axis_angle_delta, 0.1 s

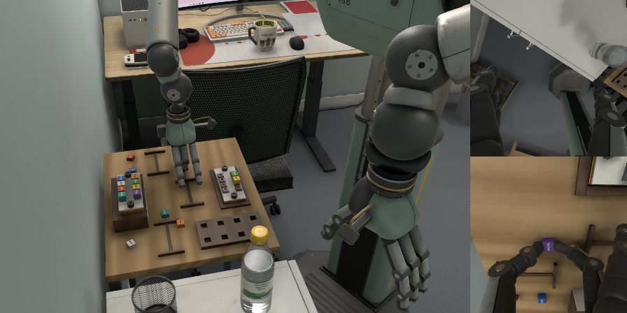R 375 -336 838, 0 0 -100, 38 93 0, 12, tips 0 -16 145, 23 93 137, 0 14 147, -23 93 137. L 484 308 1095, 0 0 -100, 0 -100 0, 126, tips 0 76 145, 23 -74 147, 0 -74 147, -23 -74 147. Camera 935 525 1629, -53 -60 -60, -76 65 1

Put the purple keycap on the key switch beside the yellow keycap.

right position: 0.0 0.0 1.4; rotation: 0.06 0.07 1.00 0.5; gripper: 0.0; thumb: 0.0 0.6 -0.2; index: 0.0 -0.4 0.2; middle: 0.0 -0.8 -0.3; ring: 0.0 -0.2 0.1
left position: 0.0 0.0 0.0
